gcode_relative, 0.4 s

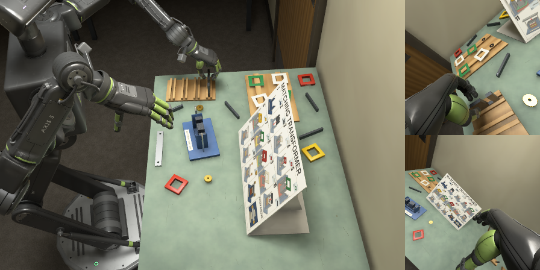R 287 -400 499, 0 0 -100, 100 0 0, 96, tips 15 -12 123, 21 106 124, 4 106 125, -13 107 122, -28 104 102. L 556 163 76, 0 0 -100, -97 24 1, 21, tips 15 -29 124, 24 -65 125, 6 -64 126, -10 -40 66, -22 -39 60. Base. Camera 321 -1084 1234, 10 63 -77, 97 -22 -6

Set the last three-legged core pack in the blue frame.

T1 G91 G1 X-0.4 Y-0.1 Z0.1
T2 G91 G1 X0.4 Y0.4 Z-3.1 A0.0 B0.0 C0.0 S19.1
T2 M100 (thumb) 0.0 -2.7 0.0
T2 M100 (index) -0.8 2.2 0.4
T2 M100 (middle) 0.0 3.0 0.0
